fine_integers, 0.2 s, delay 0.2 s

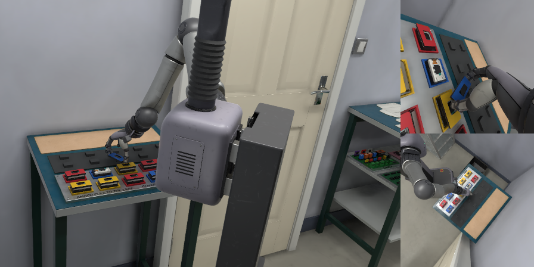R 388 -323 906, 0 0 -100, 96 -29 0, 55, tips 13 5 104, 20 73 105, 5 73 105, -9 36 47. Base. Camera -163 882 1626, 21 -89 -41, -95 -28 13
38819,-32299,90620,-25206,-18723,-1,5537,1303,513,10448,1997,7318,10522,540,7302,10523,-860,3556,4719,0,0,0

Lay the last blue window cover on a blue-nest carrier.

40274,-28159,90634,-17492,-26012,0,4079,1281,1731,10355,1967,6818,10521,525,6589,10436,-858,3559,4711,4,-12,0
